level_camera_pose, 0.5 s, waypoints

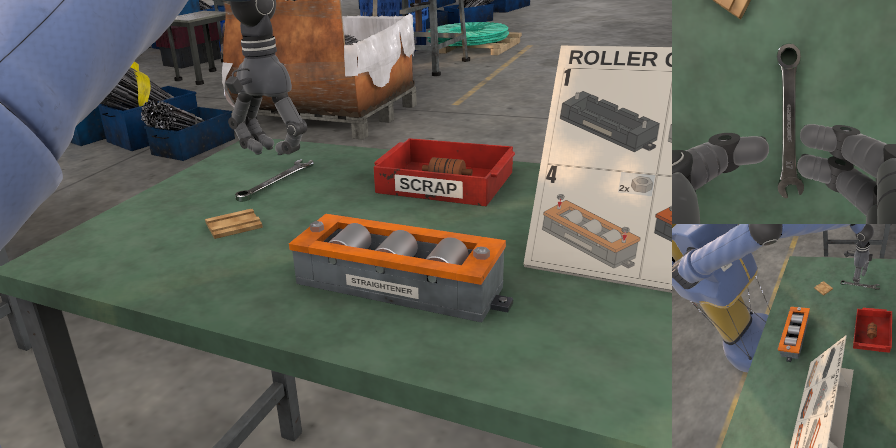R -151 393 1187, 0 100 -1, -78 1 63, 26, tips 0 -25 158, 15 23 160, -15 24 160. Base. Camera 1306, -4 42 91, 100 8 0
R462598547500600499422501563026t500500500i500500500m500500500 B500500500

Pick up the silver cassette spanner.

R462605549500600500417500556026t500500501
